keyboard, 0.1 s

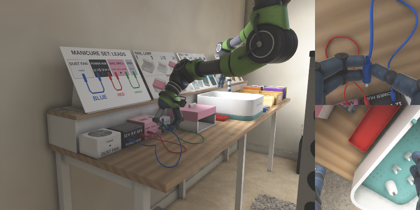R 407 151 1492, -3 100 4, -10 -5 99, 126, tips 0 -75 146, 12 74 147, -12 74 147. L 39 257 907, -4 100 -3, -84 -5 -53, 6, tips 0 12 128, 12 -11 130, -12 -12 130. Base. Camera 355, 0 17 98, 100 0 0

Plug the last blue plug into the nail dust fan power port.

L> a20 f1 s11 q3 x6
